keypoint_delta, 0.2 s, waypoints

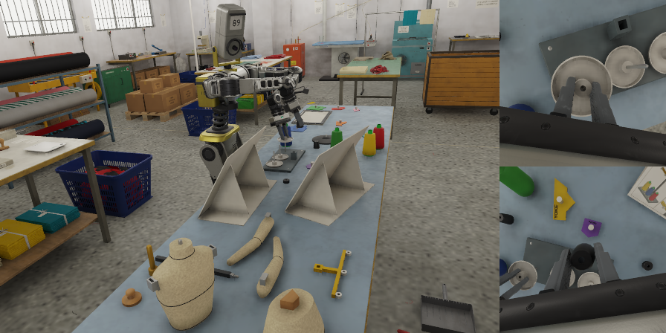R 214 481 1754, 38 93 3, 9 0 -100, 33. L 154 611 1949, 23 93 -30, -78 0 -63, 23. Base. Camera 712, -2 37 93, 100 6 0

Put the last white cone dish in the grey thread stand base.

R501500500501500491499500510 L500558500518500514482499486 B499500500
